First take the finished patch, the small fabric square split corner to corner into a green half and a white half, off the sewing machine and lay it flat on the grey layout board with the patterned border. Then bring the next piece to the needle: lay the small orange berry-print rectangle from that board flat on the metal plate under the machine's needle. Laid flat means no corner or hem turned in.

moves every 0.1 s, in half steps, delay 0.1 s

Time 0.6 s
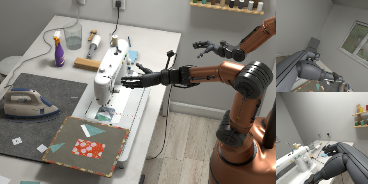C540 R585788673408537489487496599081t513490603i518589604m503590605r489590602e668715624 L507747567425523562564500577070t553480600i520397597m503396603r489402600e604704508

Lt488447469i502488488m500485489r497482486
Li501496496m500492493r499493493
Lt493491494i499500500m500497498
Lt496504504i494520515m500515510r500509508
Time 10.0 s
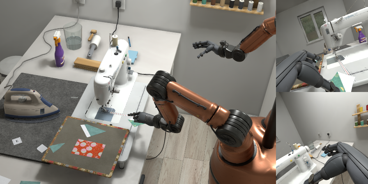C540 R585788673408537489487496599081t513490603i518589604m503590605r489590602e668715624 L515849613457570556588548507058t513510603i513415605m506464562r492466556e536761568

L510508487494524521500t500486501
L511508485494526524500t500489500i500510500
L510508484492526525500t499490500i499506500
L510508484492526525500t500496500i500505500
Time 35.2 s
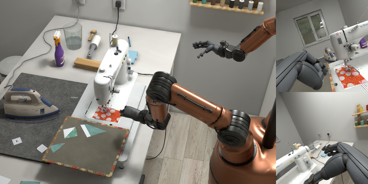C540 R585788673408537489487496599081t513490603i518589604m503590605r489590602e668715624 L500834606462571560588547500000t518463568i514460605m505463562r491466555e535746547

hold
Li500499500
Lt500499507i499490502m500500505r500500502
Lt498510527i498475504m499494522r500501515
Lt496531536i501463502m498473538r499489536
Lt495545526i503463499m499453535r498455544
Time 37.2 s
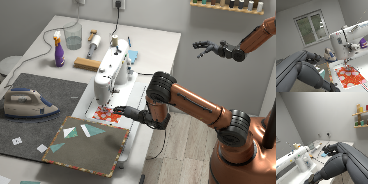C540 R585788673408537489487496599081t513490603i518589604m503590605r489590602e668715624 L499834606462571560588547500081t513511603i517415605m504410605r490410602e535746547

done
